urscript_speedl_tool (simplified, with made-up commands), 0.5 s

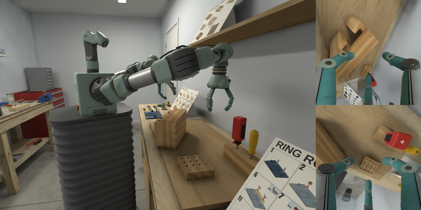R 270 172 697, -3 100 -1, 16 0 -99, 75, tips 0 -45 146, 40 23 146, -39 23 146. L 88 157 1009, 52 85 -6, 53 -26 81, 76, tips 0 46 146, 40 -23 147, -40 -23 147. Base. Camera 462, 0 22 97, 100 1 0

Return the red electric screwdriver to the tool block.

right: speedl(in_tool([-0.009, -0.006, 0.001, 0.00, 0.00, 0.00]), a=5)
right: rq_move(119)
right: set_thumb([0.000, 0.000, 0.000])
right: set_index([0.000, 0.000, 0.000])
right: set_middle([0.000, 0.000, 0.000])
left: speedl(in_tool([0.000, 0.001, 0.000, 0.00, 0.00, 0.00]), a=5)
left: rq_move(119)
left: set_thumb([0.000, 0.000, 0.000])
left: set_index([0.000, 0.000, 0.000])
left: set_middle([0.000, 0.000, 0.000])
set_base([0.000, 0.000, 0.000])
